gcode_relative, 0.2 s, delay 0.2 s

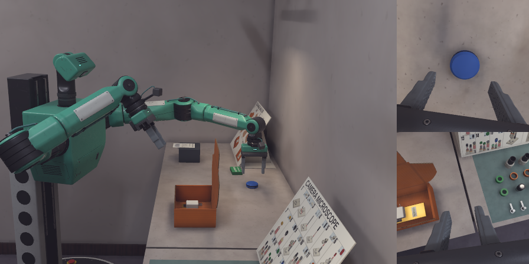R 550 -317 345, 58 0 -81, 14 -98 10, 34. L 799 266 75, 0 -1 -100, -97 -25 0, 77. Base. Camera 968 -1652 757, -21 94 -26, 98 22 2

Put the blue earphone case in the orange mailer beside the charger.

T2 G91 G1 X-0.1 Y-1.7 Z-16.9
